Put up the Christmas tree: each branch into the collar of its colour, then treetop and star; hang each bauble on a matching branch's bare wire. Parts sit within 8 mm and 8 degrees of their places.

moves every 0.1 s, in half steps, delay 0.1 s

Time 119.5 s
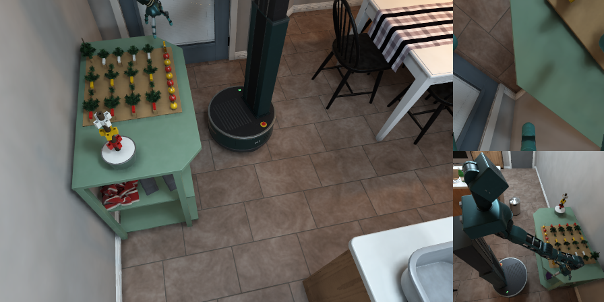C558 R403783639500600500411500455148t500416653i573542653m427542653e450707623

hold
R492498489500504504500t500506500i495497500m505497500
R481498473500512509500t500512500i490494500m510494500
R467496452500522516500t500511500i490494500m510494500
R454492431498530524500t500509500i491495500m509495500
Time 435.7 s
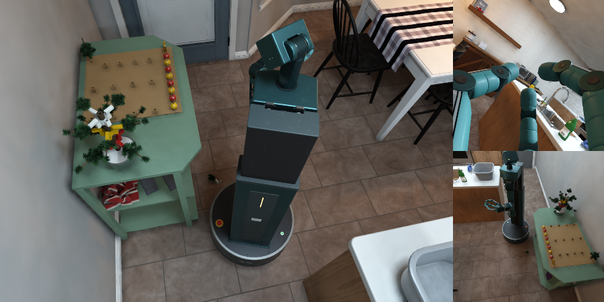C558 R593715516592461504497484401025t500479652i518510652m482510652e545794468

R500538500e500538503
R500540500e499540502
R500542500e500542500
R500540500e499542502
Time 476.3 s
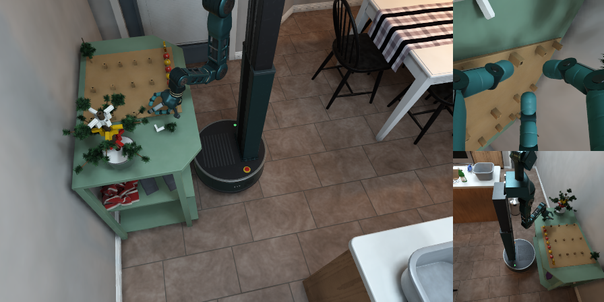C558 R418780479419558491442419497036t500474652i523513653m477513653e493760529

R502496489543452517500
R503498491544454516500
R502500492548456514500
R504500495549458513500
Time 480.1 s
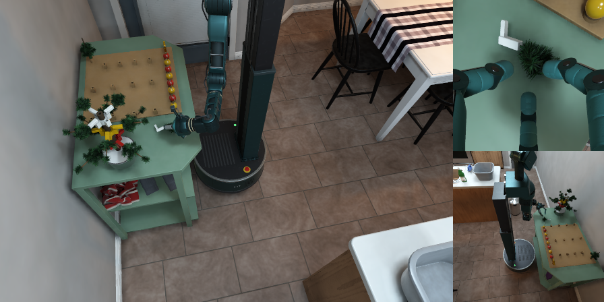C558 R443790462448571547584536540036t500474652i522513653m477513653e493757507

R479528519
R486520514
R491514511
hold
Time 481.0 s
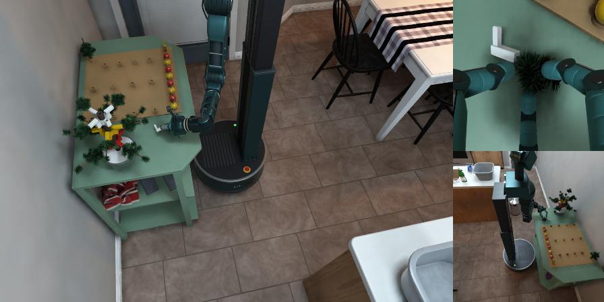C558 R438797467448572547585536539032t500476652i521512652m479512652e492758511

Rt500505500i501501500m504498500
Rt500505500m504498500
Rt500505500m504498500
Rt500505500m504498500
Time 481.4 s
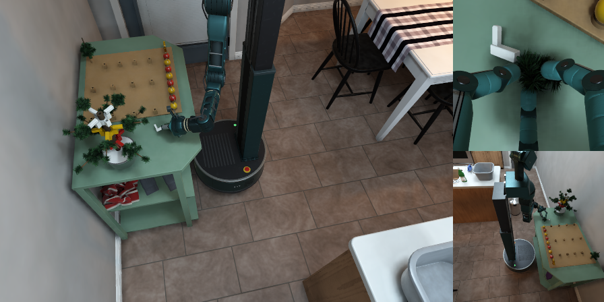C558 R438797466448572547585536539024t500482652i521512653m484509652e492758511

Rt500501500i499499500m501500500
Rt500503498i494496498m505497497
Rt500506496i489494495m509495494
Rt500508496i487493494m512493494
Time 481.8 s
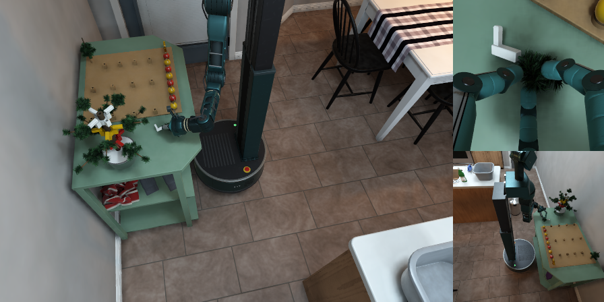C558 R438797466448572547585536539021t500484652i521512653m486508653e492758511

R499498498m511494494
R499486496
R503472493
R505464489
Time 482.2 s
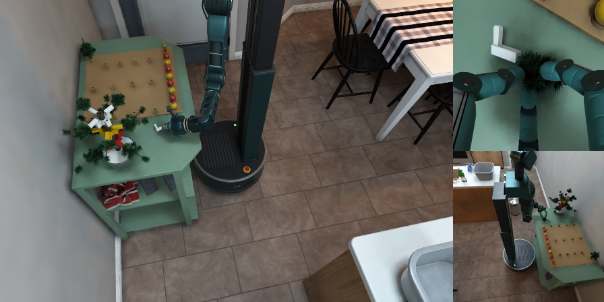C558 R438796466449572547585536539018t500486651i520511652m487507652e492758511

R505462489
R503462491
R504468492
R502482496
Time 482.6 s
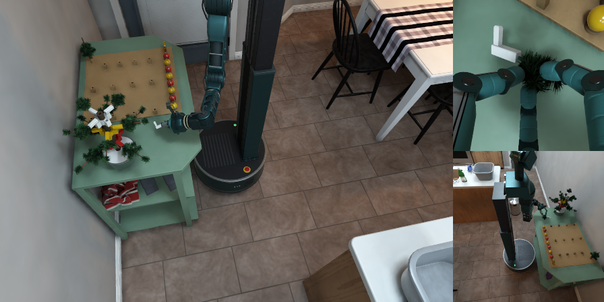C558 R439788464448572547585536539018t500486651i520511652m487507652e492757509

hold
hold
R500500500
R501498497498502501500
R499490488487506502500
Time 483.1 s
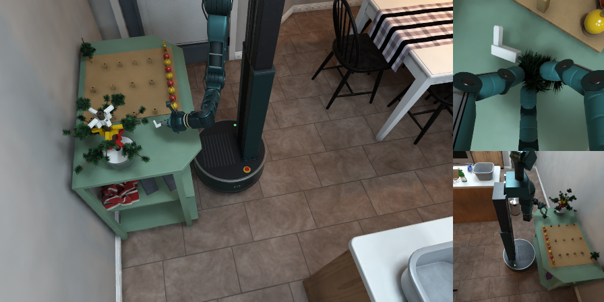C558 R439785463448572547585536539018t500486651i520511652m487507652e492757508

R497482478473510503500
R497470466458516506500
R497460456447522506500
R497456452441524505500
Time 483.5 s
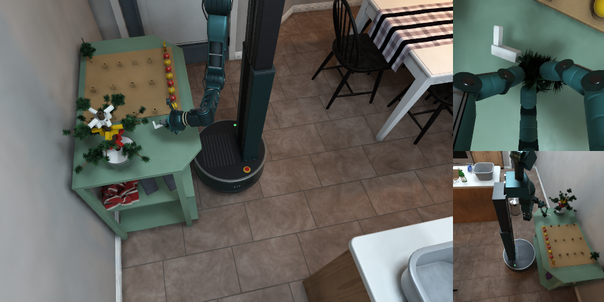C558 R439782458450578536586544524018t500486651i520511652m487507652e492756506

R498456453440526506500
R498454453438526505500t500506497m510495495
R496454455438526505500i487493494m511495494
R496452455437526503500i488494494m510495495
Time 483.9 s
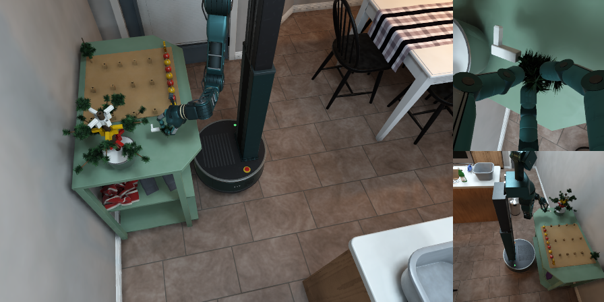C558 R438772447451587507585550486018t500486651i520511652m487507652e491755501

R496452454438524500500i487493494m511495494
R497450452437522499500i488494494m510495495
R496448450436522497500m510495495
R493446449436520497500m510495495
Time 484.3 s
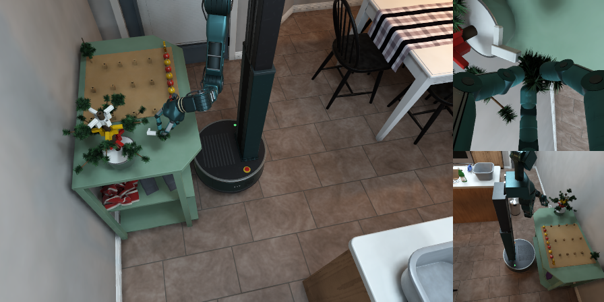C558 R437761436448582476579534449018t500486651i520511652m487507652e490753497

R489442447436518497500
R485440448436518497500
R478436452435518500500
R468434459436520504500
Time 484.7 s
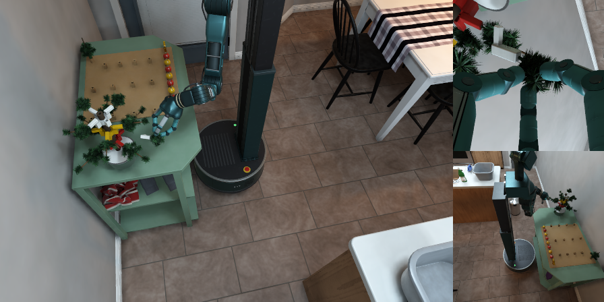C558 R435748424444564447570502429018t500486651i519511652m487507652e489751494

R457430468438524508500
R443428483442530514500
R433428496449532521500
R431436508466532528500
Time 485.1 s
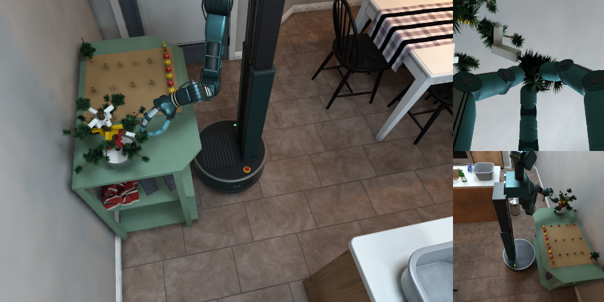C558 R425732416430532436557471423018t500486651i519511652m487507652e486749491

R433446518480530528500
R445466522490526518500
R462486518494520506500
R482496512
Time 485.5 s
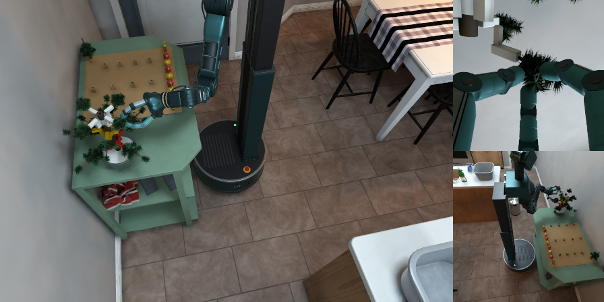C558 R411720420414507449546466418018t500486651i519511652m487507652e483747487

R495498503500504500500
hold
hold
R501506502498500501500
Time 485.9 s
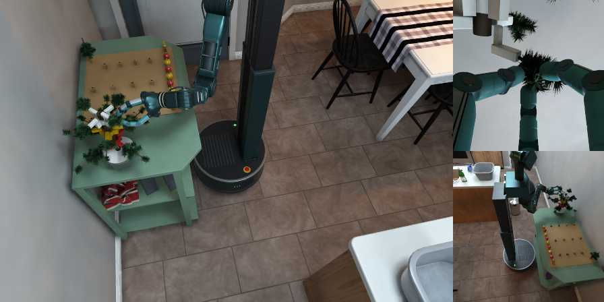C558 R408719421412506454542465416018t500486651i519511652m487507652e482746486

R501510502
R501508502t500505498i487494495m510496495
Ri487494494m510496495
Ri487494494m510496495
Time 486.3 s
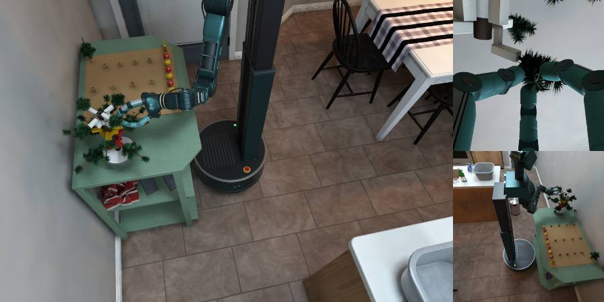C558 R408721421412506454542465416018t500486651i519511652m487507652e482746487

Ri487494494m510496495
Ri487494494m510496495
R498500501i487494494m510496495
R498502501i487494494m510496495
R498504501i487494494m510496495
R498506501i487494494m510496495
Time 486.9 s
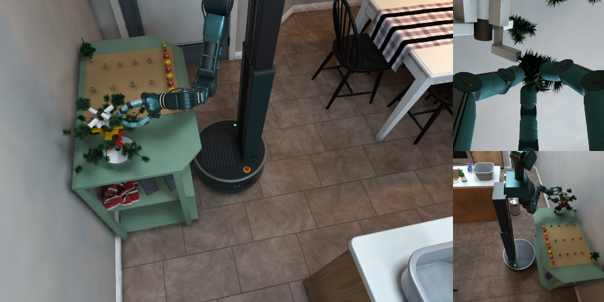C558 R408721421412506454542465416018t500486652i519511652m487507652e482746487

R500508500i487494494m510496495
R500510500i487494494m510496495
Ri487494494m510496495
Rt500506497i486494493m511495494
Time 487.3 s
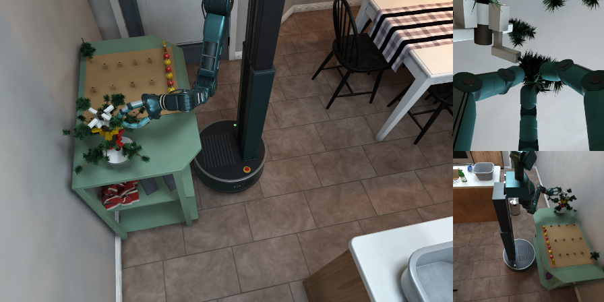C558 R408723421412506454542465416018t500486651i519511652m487507652e482747488

R498502501i487494494m510496495
Rt500505498i487494494m510496495
Rt500507497i485493493m513494494
R498500501501500497500t500508496i483492491m514493492
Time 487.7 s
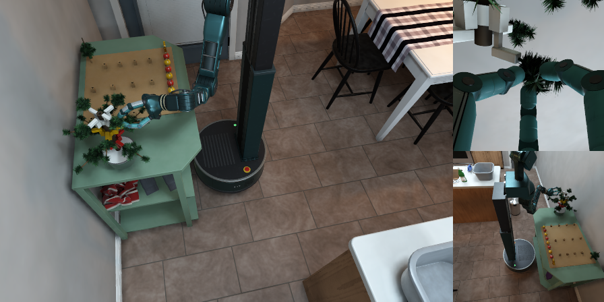C558 R408723422412506454542465416017t500486651i519511652m487507651e482747488

R497498499499500496500t500509496i482491491m515493492
Ri482491491m515493492
R498498501501500497500t500505498i487494494m510496495
R500498500499500496500i486494494m511495495
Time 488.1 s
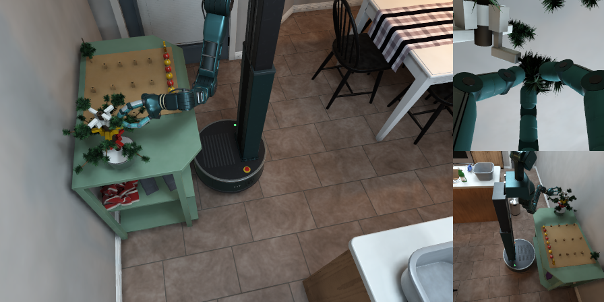C558 R408723422412507454541464416017t500487651i519511652m487507651e482747487

Ri487494494m510496495
R498496501499500498500i487494494m510496495
R500496500499500498500i487494494m510496495
R500496500499500498500i487494494m510496495
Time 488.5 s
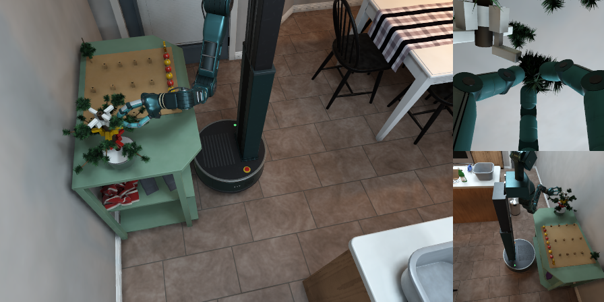C558 R408722422412509454540463416017t500486652i519511652m487507652e482746487

Ri487494494m510496495
Ri487494494m510496495
Ri487494494m510496495
R500500500i487495494m510496495
R500506500i487495494m510496495
R500510500i487495494m510496495
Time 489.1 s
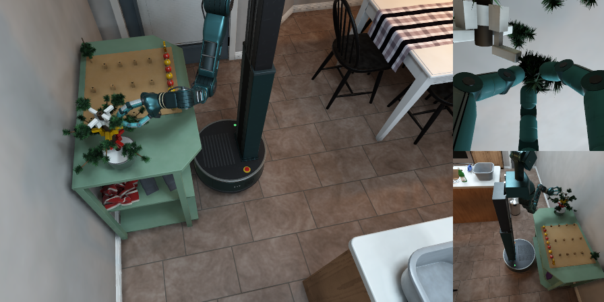C558 R408722422412509454540462417017t500486652i519511652m487507652e482746487

R500512500i487495494m510496495
R500512500i487495494m510496495
Ri487495494m510496495
Ri487495494m510496495
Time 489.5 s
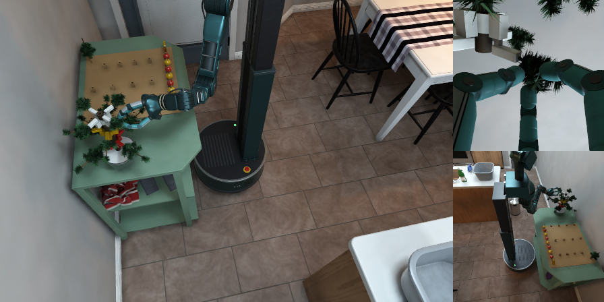C558 R408725422412509454540462417017t500486652i519511652m487507652e482747488

Ri487495494m510496495
R501502502i487495494m510496495
Ri487495494m510496495
R500506500i487495494m510496495
R500510500i487495494m510496495
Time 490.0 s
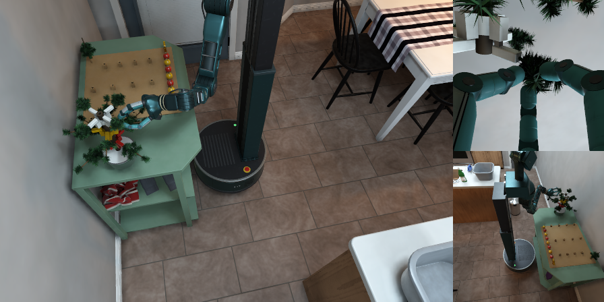C558 R408725422412509454540462417017t500486652i519511652m487507652e482747488

R502512499i487495494m510496495
R502508499501500502500i487495494m510496495
R502506499502500503500i487495494m510496495
R502504499502500503500i487495494m510496495
